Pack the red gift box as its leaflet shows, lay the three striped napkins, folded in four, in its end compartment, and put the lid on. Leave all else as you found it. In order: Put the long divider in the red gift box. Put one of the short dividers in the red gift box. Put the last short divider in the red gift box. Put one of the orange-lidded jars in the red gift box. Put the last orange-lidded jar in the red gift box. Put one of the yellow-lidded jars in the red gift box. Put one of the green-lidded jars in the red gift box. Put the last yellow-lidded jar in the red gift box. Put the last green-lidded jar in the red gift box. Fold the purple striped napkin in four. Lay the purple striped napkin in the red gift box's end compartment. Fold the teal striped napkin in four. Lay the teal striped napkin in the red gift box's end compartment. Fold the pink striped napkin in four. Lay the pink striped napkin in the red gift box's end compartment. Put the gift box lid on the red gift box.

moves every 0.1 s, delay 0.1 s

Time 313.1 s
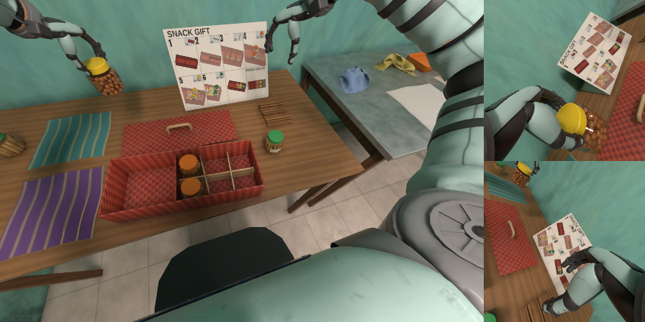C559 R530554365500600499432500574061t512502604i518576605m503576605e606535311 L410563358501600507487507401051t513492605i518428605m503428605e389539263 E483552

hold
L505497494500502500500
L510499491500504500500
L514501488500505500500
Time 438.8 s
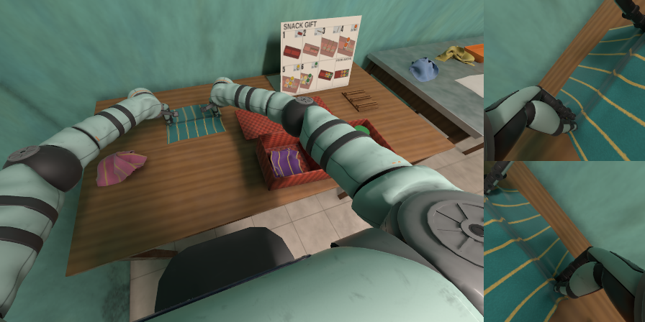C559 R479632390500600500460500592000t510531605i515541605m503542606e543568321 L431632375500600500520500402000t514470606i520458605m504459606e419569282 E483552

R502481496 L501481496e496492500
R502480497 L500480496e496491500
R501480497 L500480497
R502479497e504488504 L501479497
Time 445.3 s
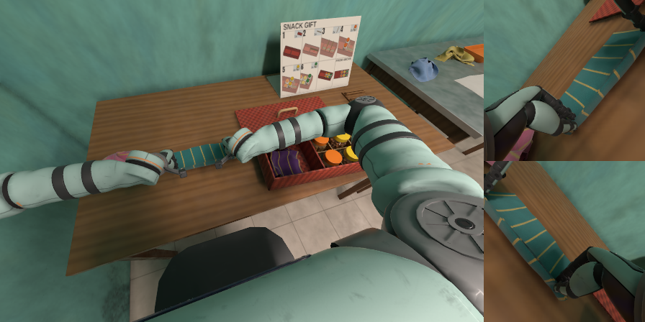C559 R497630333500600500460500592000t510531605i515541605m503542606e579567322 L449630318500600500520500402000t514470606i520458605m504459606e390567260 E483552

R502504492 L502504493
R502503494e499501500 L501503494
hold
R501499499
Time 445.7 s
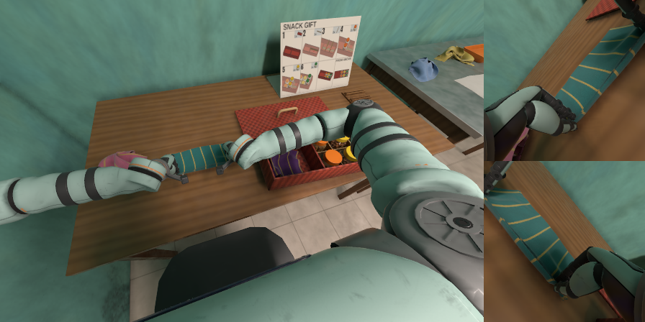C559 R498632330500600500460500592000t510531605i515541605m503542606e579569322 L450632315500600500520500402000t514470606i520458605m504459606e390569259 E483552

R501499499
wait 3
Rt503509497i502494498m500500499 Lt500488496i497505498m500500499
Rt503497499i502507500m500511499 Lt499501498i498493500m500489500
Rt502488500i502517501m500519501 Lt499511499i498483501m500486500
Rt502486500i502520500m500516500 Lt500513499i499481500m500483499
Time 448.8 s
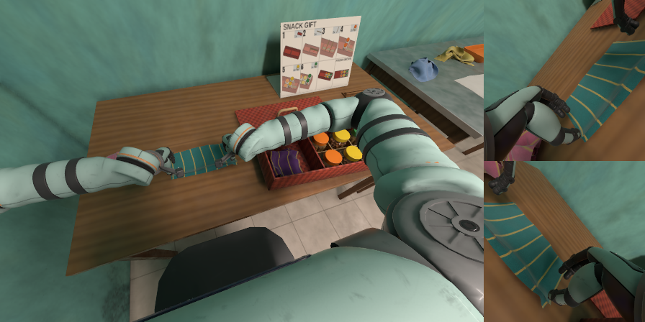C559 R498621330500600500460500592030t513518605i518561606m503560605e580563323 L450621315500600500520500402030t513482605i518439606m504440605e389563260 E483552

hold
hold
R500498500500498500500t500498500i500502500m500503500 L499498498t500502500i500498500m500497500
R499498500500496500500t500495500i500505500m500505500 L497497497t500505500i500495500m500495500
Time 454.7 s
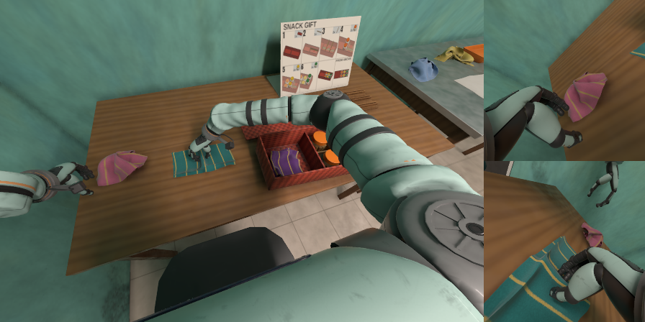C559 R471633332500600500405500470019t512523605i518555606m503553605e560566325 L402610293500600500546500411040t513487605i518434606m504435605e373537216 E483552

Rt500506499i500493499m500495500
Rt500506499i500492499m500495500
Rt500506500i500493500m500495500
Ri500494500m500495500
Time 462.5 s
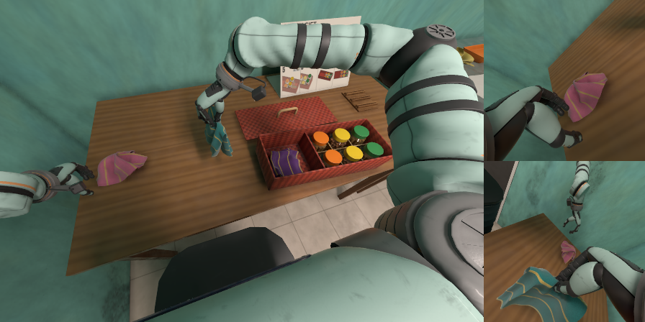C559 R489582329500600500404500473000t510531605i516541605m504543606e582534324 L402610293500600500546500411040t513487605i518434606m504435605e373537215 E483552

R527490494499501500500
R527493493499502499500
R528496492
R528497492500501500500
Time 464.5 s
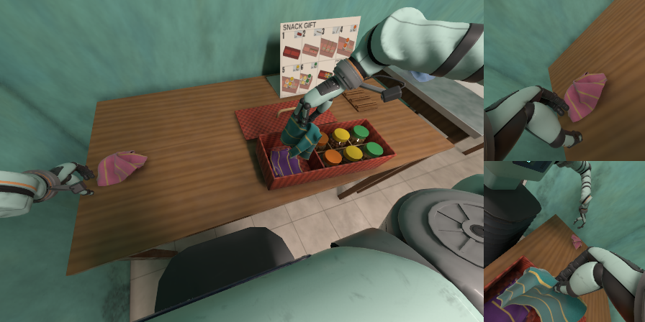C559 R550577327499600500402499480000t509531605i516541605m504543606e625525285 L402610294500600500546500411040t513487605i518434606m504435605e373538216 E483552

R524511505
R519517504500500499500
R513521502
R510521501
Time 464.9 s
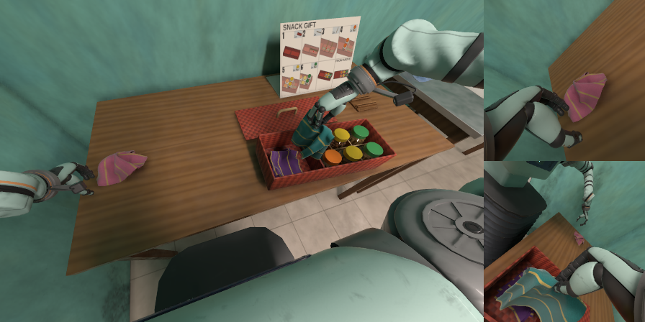C559 R560582329499600500402499480000t509531605i516541605m504543606e627524281 L402610294500600500546500411040t513487605i518434606m504435605e373538216 E483552

R508521500
R507519500
R508516501
R508513501
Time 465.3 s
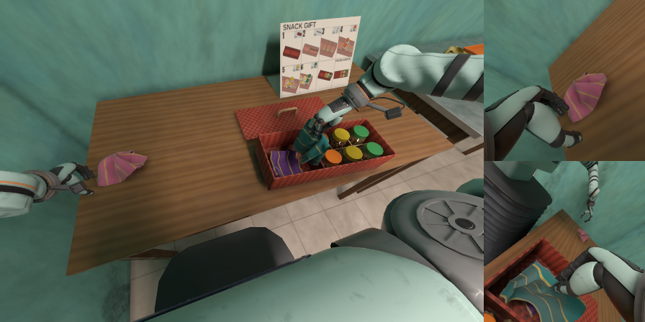C559 R564592330500600500402499480000t509531605i516541605m504543606e627526282 L402610294500600500546500411040t513487605i518434606m504435605e373538216 E483552

R507512500
R506510500
R505508500
R504506500
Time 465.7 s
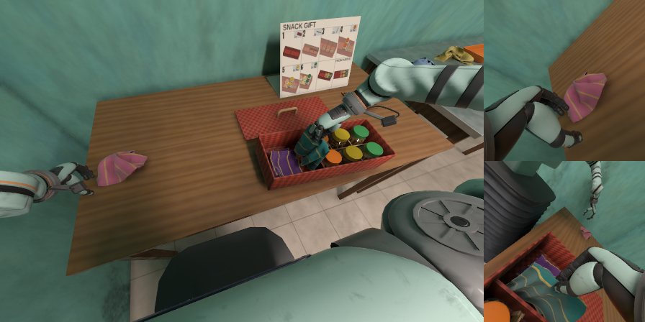C559 R567598331500600500402500480000t509531605i516541605m504543606e627527282 L402610294500600500546500411040t513487605i518434606m504435605e373538216 E483552

R503504500
R501502499
hold
hold
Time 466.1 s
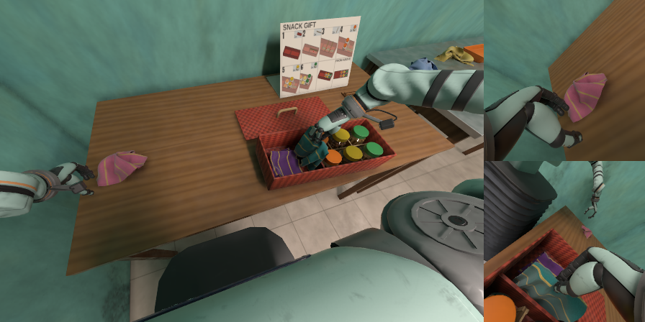C559 R568601331500600500402500480000t509531605i516541605m504543606e627528283 L402610294500600500546500411040t513487605i518434606m504435605e373538216 E483552

hold
hold
hold
R500498499
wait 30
R498501499
R496504499
R495505498
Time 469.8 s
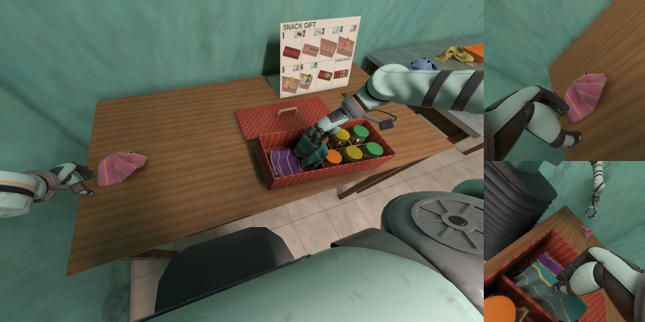C559 R568601331500600500402500480000t509531605i515541605m504543606e627528283 L402610294500600500546500411040t513487605i518434606m504435605e373538216 E483552

R494506497
R493507497
R492507497500500501500
R491507497500500502500
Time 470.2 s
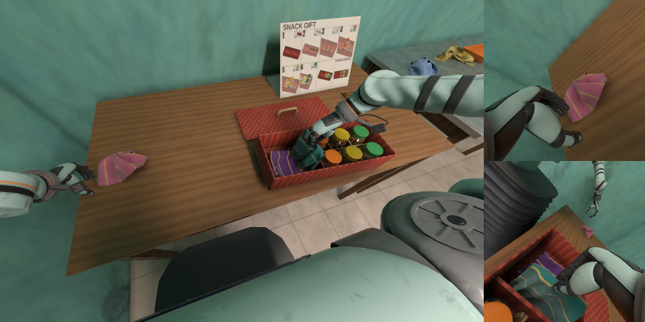C559 R565605330500600500402500480000t509531605i515541605m504543606e626529285 L402610294500600500546500411040t513487605i518434606m504435605e373538216 E483552

R490507497
R490506497500500502500
R490505496e497501506
R490506496500501502500
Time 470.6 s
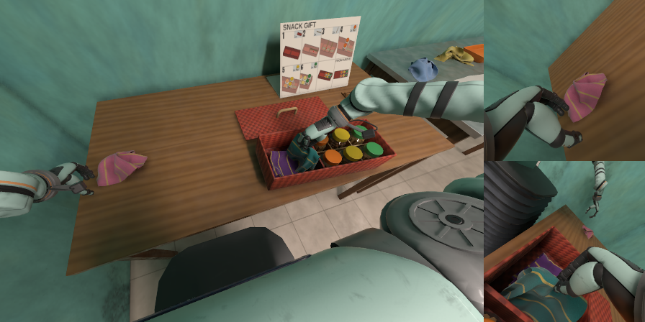C559 R561608330497600499402497480000t509531605i515541605m504543606e626532287 L402610294500600500546500411040t513487605i518434606m504435605e373538216 E483552

R490505497
R490506497500500501500
R490506496500500502500
R490506496500501502500
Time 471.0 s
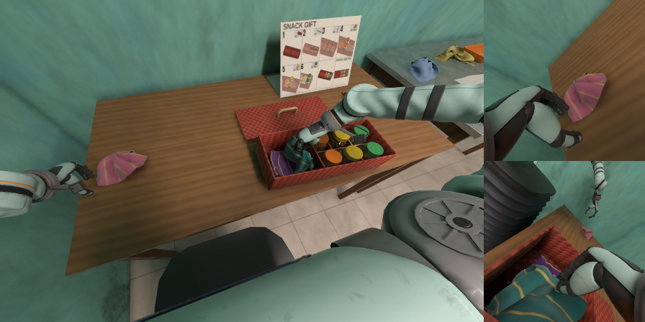C559 R556611328495600499402495481000t509531605i515541605m504543606e624533290 L402610293500600500546500411040t513487605i518434606m504435605e373537215 E483552

R490506497500501502500
R490506497500500502500
R490506497500500502500
R491507497
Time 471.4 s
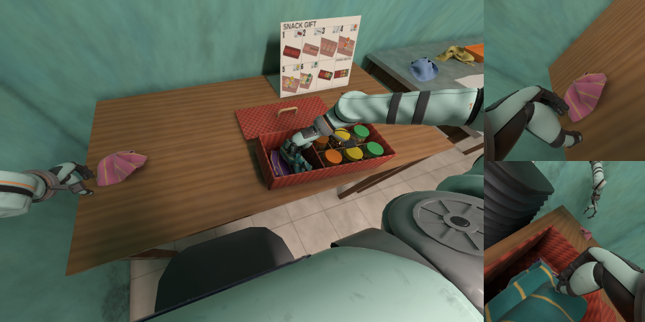C559 R551615327492600499402492481000t509531605i515541605m504543606e623535293 L402610293500600500546500411040t513487605i518434606m504435605e373537215 E483552

R491508497500500502500
R491508497500501502500
R492507497500501502500
R492507497
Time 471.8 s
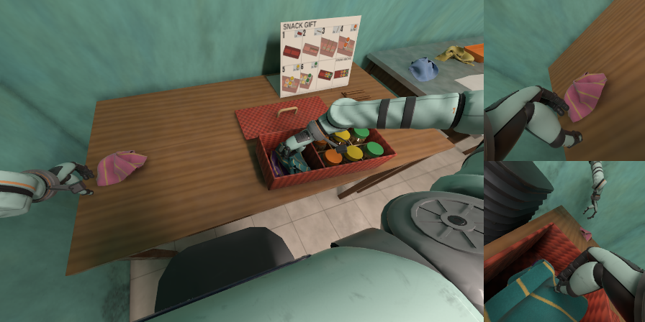C559 R547619326490599498402489482000t509531605i515541605m504543606e622538295 L402610293500600500546500411040t513487605i518434606m504435605e373537215 E483552

R491508497500500502500
R492508497
R492507497500501502500
R493506497
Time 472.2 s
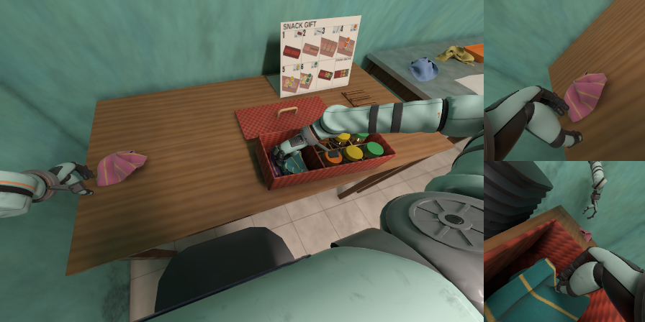C559 R543623325487599498402487482000t509531605i515541605m504543606e621542298 L402610293500600500546500411040t513487605i518434606m504435605e373537215 E483552

R494505497500500501500
R495504498499500501500
R496503499
hold
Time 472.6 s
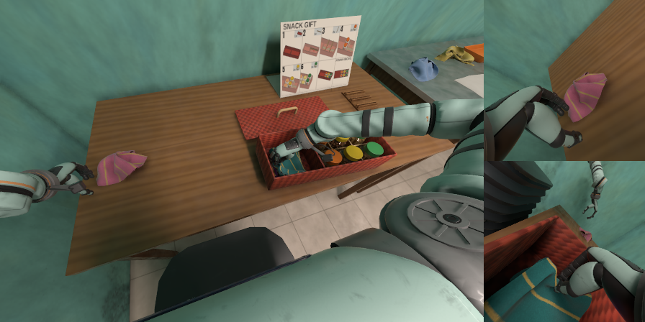C559 R540626324485599497403485483000t509531605i515541605m504543606e620545299 L402610293500600500546500411040t513487605i518434606m504435605e373537215 E483552

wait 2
Rt504515495i501491497m500496498
R501498499t504505497i502501499m499504499
R502498499t503493499i502513501m499513500
R502498500t503489500i501518501m500513500
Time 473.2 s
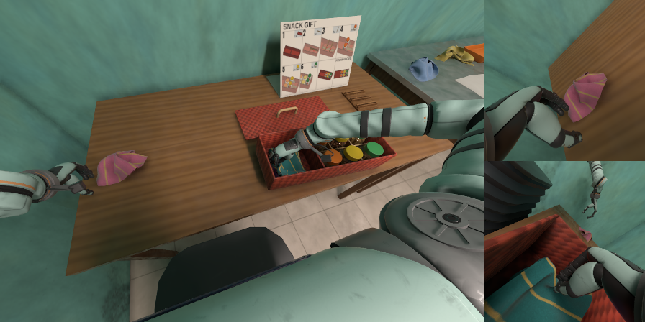C559 R540626324485599497403485483000t510531605i517541605m503545605e619545300 L402610293500600500546500411040t513487605i518434606m504435605e373537215 E483552

R502498500t502488500i500515499m500512500
R502497499t500493500i500510499
R501496499i500504500m500503500
R500495499
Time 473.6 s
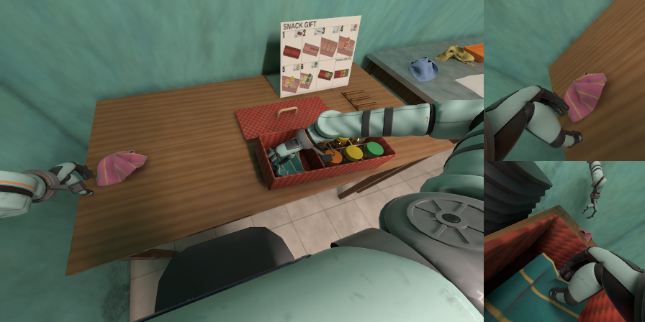C559 R541626324485599497403485484025t513520604i518558605m503558605e620545299 L402610293500600500546500411040t513487605i518434606m504435605e373537215 E483552

R500494499
R500492499
R500488499
R500484499
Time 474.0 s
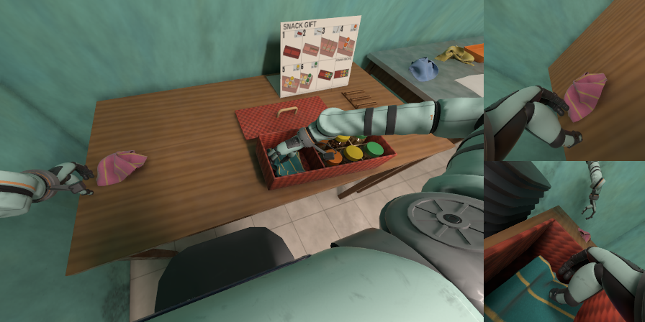C559 R541623324485599497403485484027t512520604i518559606m503559605e620543299 L402610293500600500546500411040t513487605i518434606m504435605e373537215 E483552

R500481499
R500478499
R500474499
R501472500
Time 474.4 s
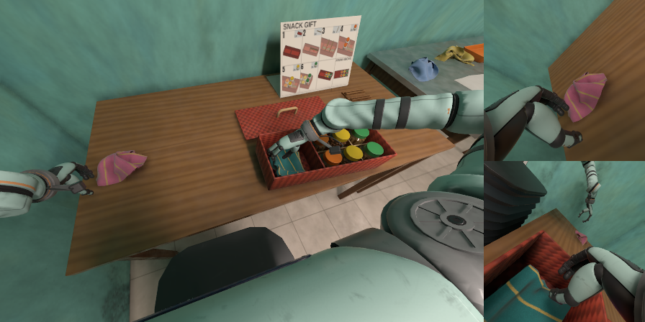C559 R541614324485599497403485484027t512520604i518559606m503559605e621539296 L402610293500600500546500411040t513487605i518434606m504435605e373537215 E483552

R500472499
R500474499
R500478499
R500481499
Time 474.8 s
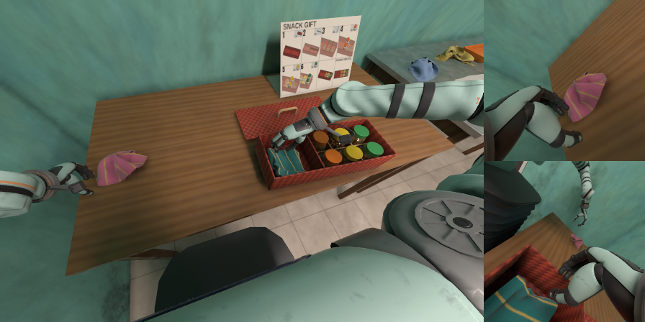C559 R541603324485599497403485484027t512520604i518559606m503559605e623534293 L402610293500600500546500411040t513487605i518434606m504435605e373537215 E483552

R500486500
R500490499
hold
hold
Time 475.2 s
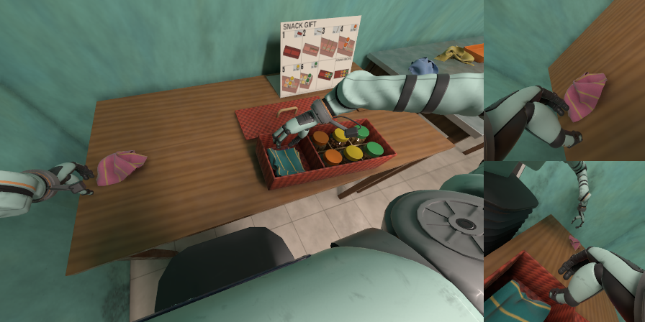C559 R541598324485599497403485484027t512520604i518559606m503559605e623531291 L402610293500600500546500411040t513487605i518434606m504435605e373537215 E483552

hold
R495498500t500496500i500503500m500504500e497498505 L500499499500502500500t500494500i500506500m500505500
R489498500500501500500 L499499500500504500500
R485498500501502499500 L498500500500505500500m500505500
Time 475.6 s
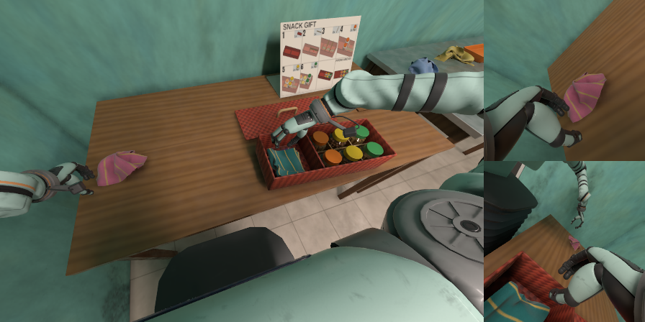C559 R539598325485599497403484484030t512518604i518560606m503561605e623531292 L402610294500600500544500410035t513485605i518437606m504437605e373537215 E483552

R482499500501502499500 L498500500500506500500t500496499i500504499m500501499
R479498501500502499500 L498499501501507500500t500499500i500501500m500501500
R476498501500503498500 L498500501501508500500
R472498501501503498500 L497500501500509500500i500499500
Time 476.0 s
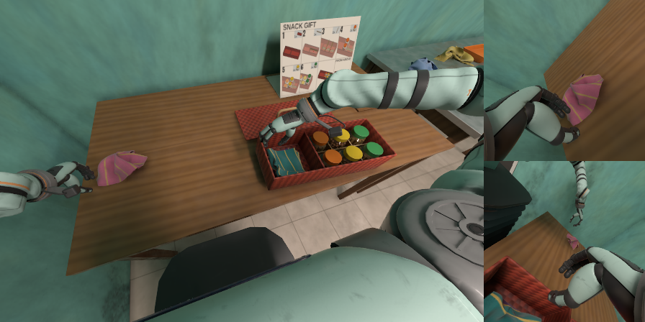C559 R530598325487599498402487487034t512516604i518562606m503563605e619533297 L401610294500600501535500406027t513480604i518441605m504440605e373537214 E483552

R469498501501503498500 L497500501500511500500
R466498501501504498500 L497500501500512500500
R463498502501504498500e469497527 L496500501500513500500
R461499502501504498500 L496501502500514500500
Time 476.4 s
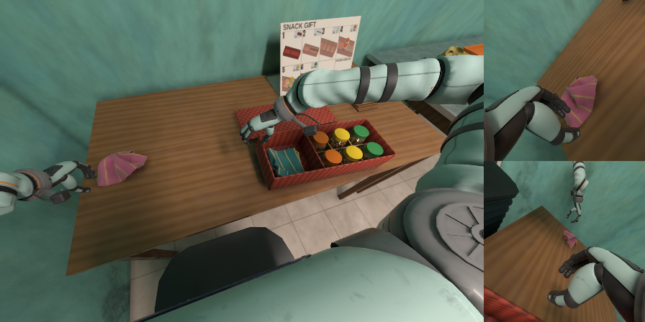C559 R516598326491600499401491492034t512516604i518562606m503563605e611534307 L400611295500600500518500402028t513481605i518440605m504440605e373536212 E483552

R460501501501504498500 L496501502500514500500
R459504501500504499500 L496500502500514500500
R459506501500504499500 L497500502500514500500
R461508500501504499500 L497501502500515500500
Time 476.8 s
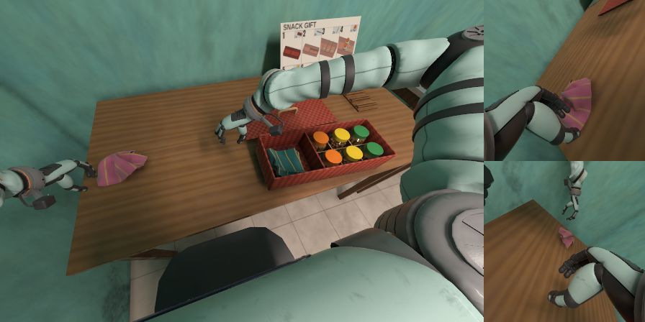C559 R498599327494600499400494498034t512516604i518562606m503563605e594533319 L398612296500600500496500400028t513481605i518440605m504440605e374535211 E483552

R461508500501504500500 L497502502500515500500
R460508500500504500500e456504513 L498502503501514500500
R460507501501504499500 L498501503501514500500e500500508
R460507501501505499500 L497502503500515501500
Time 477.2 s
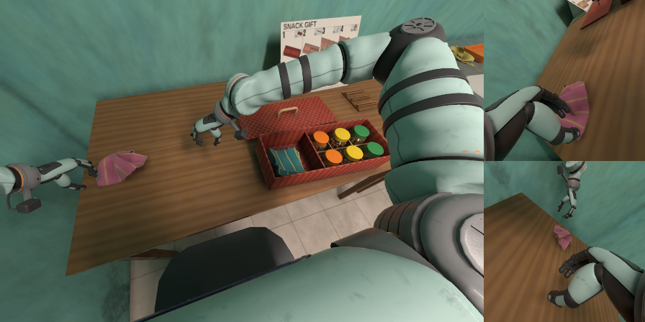C559 R480603327496600499400496504034t512516604i518562606m503563605e576533325 L397613298500600500475500403028t513481605i518440605m504440605e374535212 E483552

R460507501500505500500 L497501503500515501500
R461508501500504500500 L499502503500515500500
R461507501501504499500 L499502503500515500500
R461507501501504499500 L498502503500514500500
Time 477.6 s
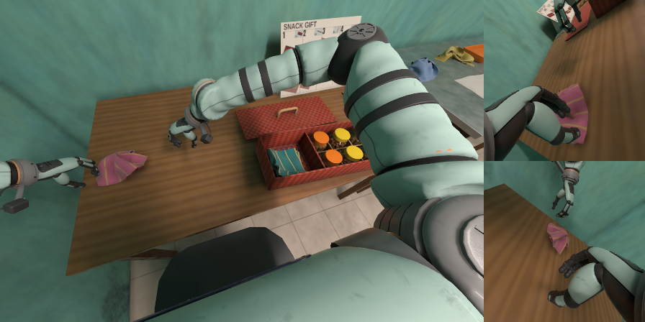C559 R461607328498600499401498510034t512516604i518562606m503563605e557536327 L395615299500600500453500412028t513481605i518440605m504440605e374536215 E483552

R460508501501504500500 L498502503500514500500
R461508501501504500500 L499501503500515500500
R462509501501504500500 L499502503500515500500
R464513502500503500500 L499504503501514500500
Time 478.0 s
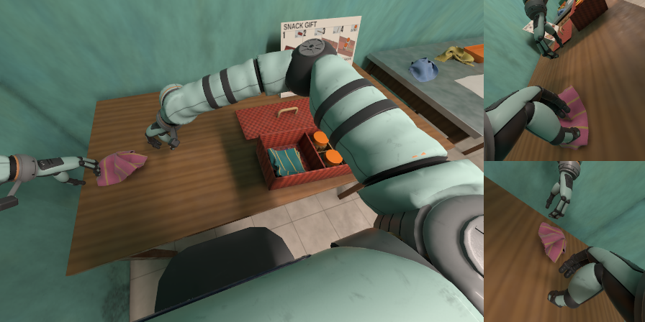C559 R443611328500600500401500516034t512516604i518562606m503563605e538541324 L394617301501600500434500425028t513481605i518440605m504440605e373540219 E483552

R468517502500503500500 L498507504500513500500
R472519501 L498510505500512501500
R475519501501502501500 L499512505500511501500
R479518501 L499512504500510500500
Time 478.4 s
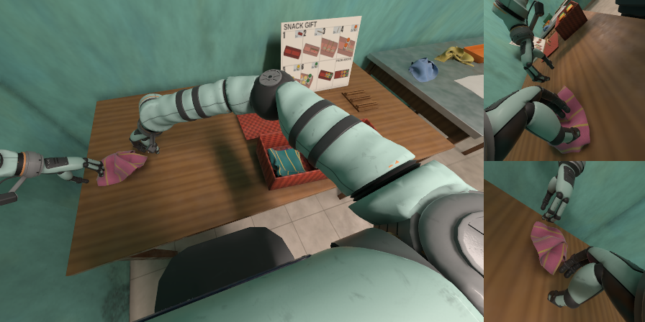C559 R429619329501600499402501519034t512516604i518562606m503563605e523551317 L393621303500600500421501439028t513481605i518440605m504440605e374546224 E483552

R483516501501501501500 L500511504500509500500
R490517501 L500513503500507501500
R496518500 L501515501500504501500
R500515500 L501514500
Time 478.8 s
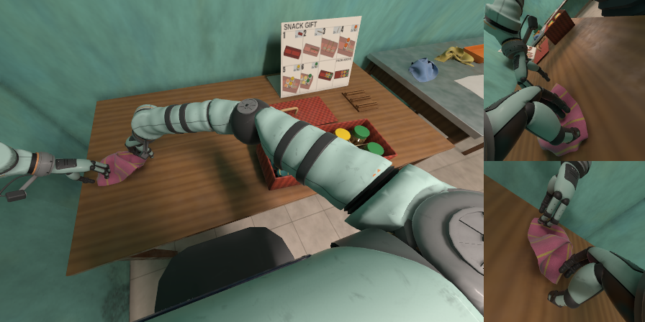C559 R422628329500600500402500521034t512516604i518562606m503563605e513561309 L392628305501600500414500450028t513481605i518440605m504440605e375552229 E483552

R502512499 L501512499
R502509498 L501508499
R502505499 L501505500e502503505
R502502499
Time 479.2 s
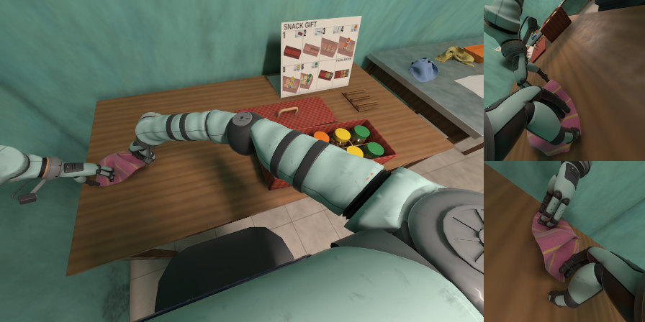C559 R421633329499600500402499521034t512516604i518562605m503563605e511566305 L392633305500600500413500450028t513481605i518440605m504440605e375556231 E483552

Ri500501500 L501500499500501500500
hold
Ri500502500
Rt500503500i500498500m500497500 Lt500497500i500503500m500503500
R504501499t500505500i500496500m500495500 Lt500495500i500505500m500505500
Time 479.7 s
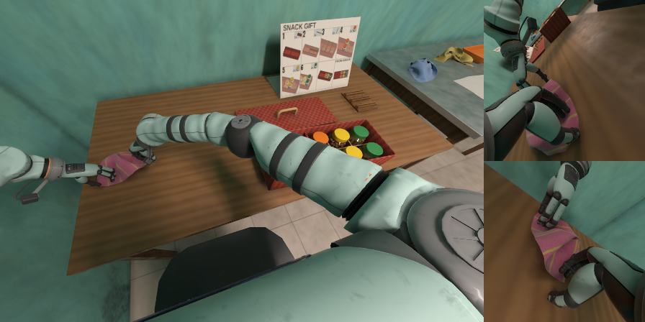C559 R420634330499600500402499521034t512516604i518562605m503563605e510567305 L391634306500600500413500451028t513481604i518440605m504440605e375557232 E483552

R505501499m500495500 L501501500m500505500
R505501499t500504500i500496500m500495500 Lt500495500i500505500m500505500
R505501499t500504500i500496500m500495500 Lt500495500i500505500m500505500
R505501499t500504500i500496500m500495500 Lt500495500i500505500m500505500
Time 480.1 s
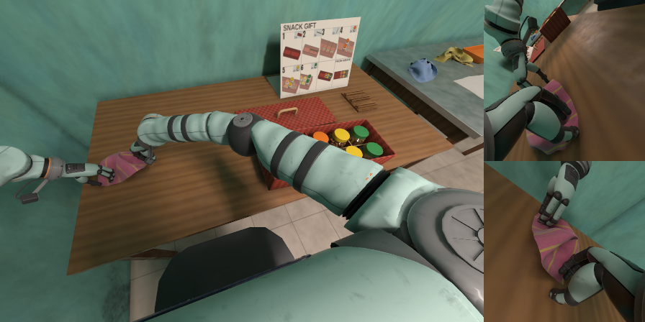C559 R421634330499600500402499521025t512520604i518559605m503557605e511566306 L391634306500600500413500451020t513478605i518445605m504446605e375557233 E483552

R505501499t500504500i500496500m500495500 Lt500494500i500505500m500505500
R505501499t500504500i500495500m500495500 Lt500494500i500505500m500505500
R505501499t500504500m500495500 Lt500493500i500506500m500505500
R505501498t500504500i500495500m500495500 Lt500493500i500506500m500505500
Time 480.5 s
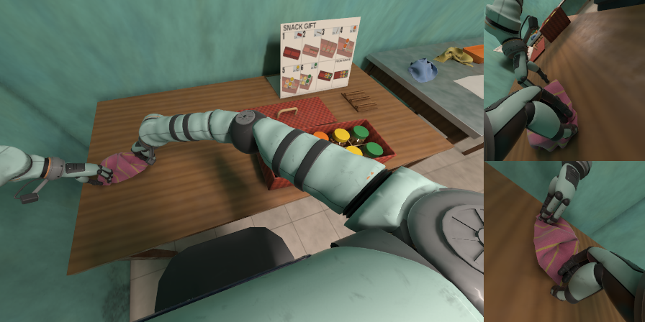C559 R422634330499600500402499521016t513525604i518556605m503551605e513566308 L391634306500600500413500451011t512474605i518451606m504452605e375557233 E483552

R505501498t500504500i500495500m500495500 Lt501492499i500506499m500505499
R505501499t500504500i500495500m500495500e501497502 Lt501492499i500507499m500505500
R505501499t500504500i500495500m500495500 Lt501492499i500506498m500505500
R505501499t500504500i500495500m500495500 Lt501498499m500505500
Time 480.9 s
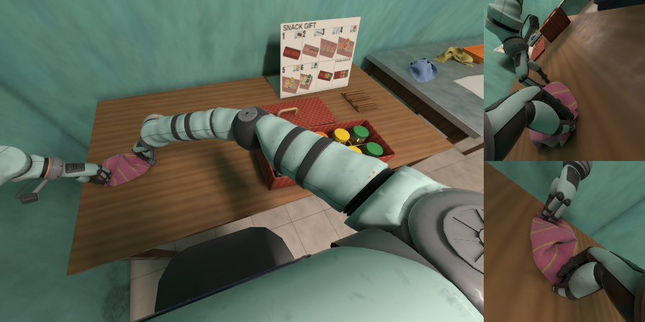C559 R423634329499600500402499521006t513529604i517550605m503545605e514564309 L391634306500600500413500451000t512469605i518457606m504457605e375557233 E483552

R505501499t500504500i500495500m500495500 Lt501492498i499503499m500502499
Rt500505500i500495500m500495500 Lt502486496i499507498m500503498
Rt500505500i500495500 Lt502481493i499510496m500504496
Rt500506500i500495499 Li499510496m500505497
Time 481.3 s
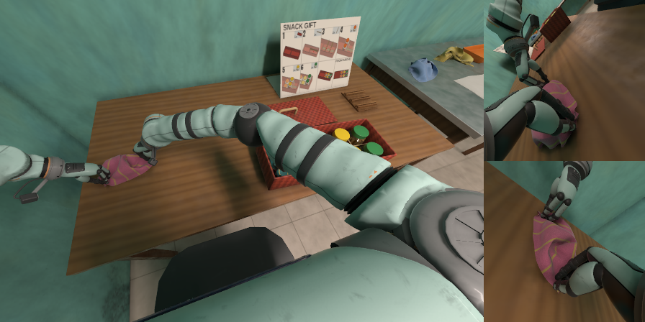C559 R424633329499600500402499521000t513533605i517545606m503540606e514563310 L391633306500600500413500451000t512469606i518458605m503459606e375557232 E483552

Rt500507499i500494498 Lt502482493
Rt500507498i500496499m500498499 Lt503482493m501507497
Rt501513496i499492497m501496498 Lt503482494
Rt502518494i499489496m501495497
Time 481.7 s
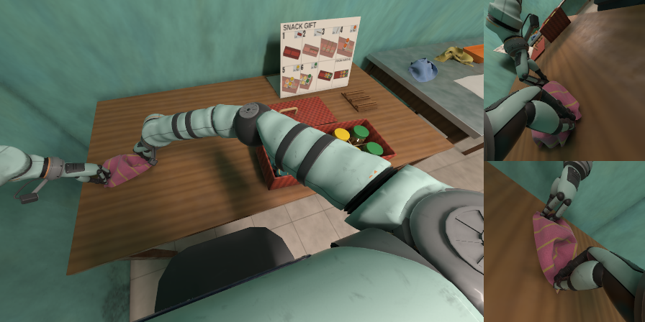C559 R424633329499600500402499521000t513535606i518542606m503538606e514563310 L391634306500600500413500451000t511467605i519460605m503459606e375557233 E483552

hold
Ri498489495 Li497509496
Rt502516494 Lt503481493
Li498510496
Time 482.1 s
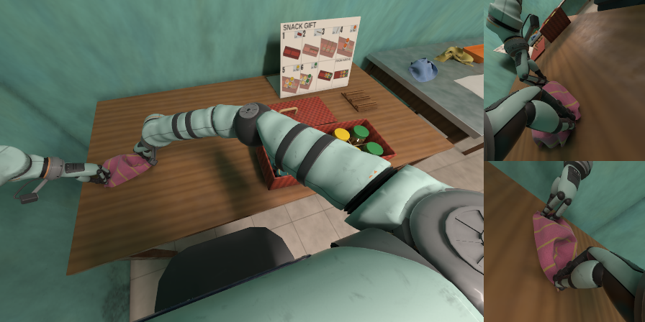C559 R424633329500600500402499521000t513538605i520540605m504537605e514563310 L391633306500600500413500451000t511467605i518459605m503459606e375557232 E483552

hold
hold
R502499499 L501500499
R502496499 L501497499
R501492500t502516494 L501493499
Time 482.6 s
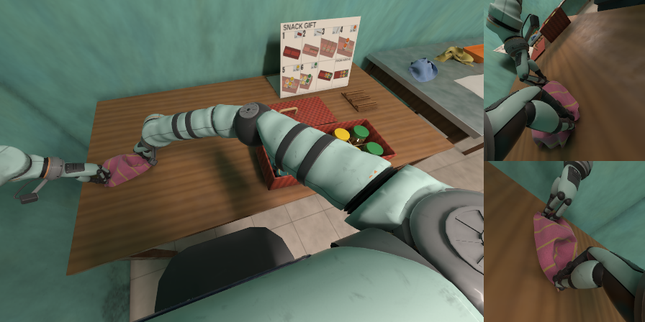C559 R425633329500600500402500521000t512538605i520539605m504537605e515563310 L392633306500600500413500451000t511467605i517459605m503459606e375557232 E483552

R502489499 L501489499
R503487498 L502487499
R503486499500501500500 L503486499
R503485499 L502486499
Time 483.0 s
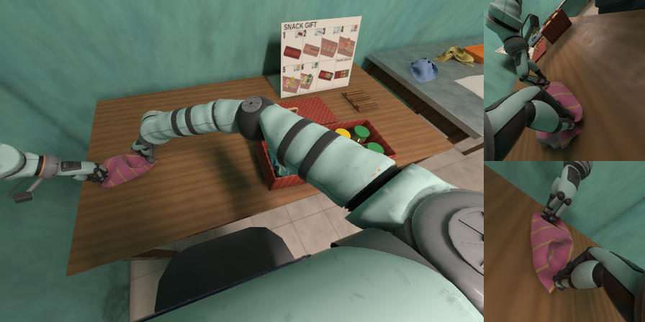C559 R425630329500600500402500521000t512538605i520539605m504537605e516560311 L392630305500600500413500451000t511467605i517460605m503459606e375554231 E483552

R504484499500501500500t500499499i498502500m499505500 L502485500
R505483499500502500500 L503483501
R505483499500502500500i498501500 L505482500
R506483499500502500500t500503499i498497499m500501500 L505483500
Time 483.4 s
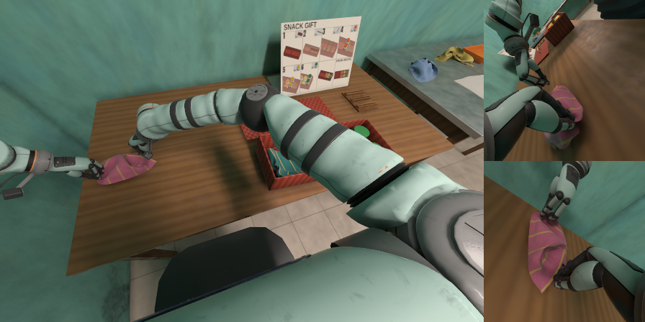C559 R426623329500600500403500523000t513536605i519543606m503540604e518555314 L393624306500600500413500451000t511467605i517460605m503459606e375551230 E483552

R507482498500503500500t501505499i499495499 L505483501
R508483499500503500500 L506483501
R508484499499503500500t501504499i500496499e504484503 L506483500
R508484499499504500500t500502499i500498499e504484503 L506483501
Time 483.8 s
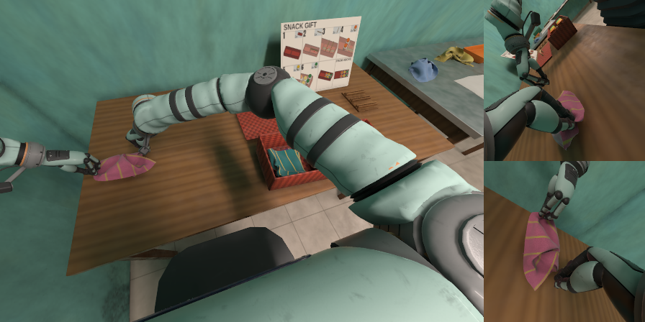C559 R428616329500600501404500527000t512537605i518543606m503541605e521548316 L394617306500600500413500451000t511467605i517460605m503459606e374548229 E483552

R508484499500504500500t500501499 L506485501e501491503
R507486499500503500500 L506487500e501491502
R507487499500502500500 L505487500e500497501
R506489499500502499500t500503499 L505489500e500499501
